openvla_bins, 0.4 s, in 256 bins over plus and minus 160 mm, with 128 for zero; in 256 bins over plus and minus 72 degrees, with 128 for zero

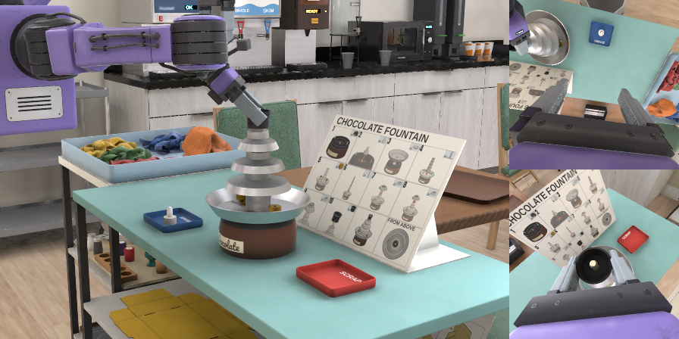R 11 -117 1529, 70 70 11, -8 23 -97, 56. L -93 -324 1719, 0 97 23, -53 -19 83, 94. Base. Camera 537, 0 -97 -23

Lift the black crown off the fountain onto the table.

128 109 124 128 128 128 119 128 128 128 128 128 128 255 128 128 128
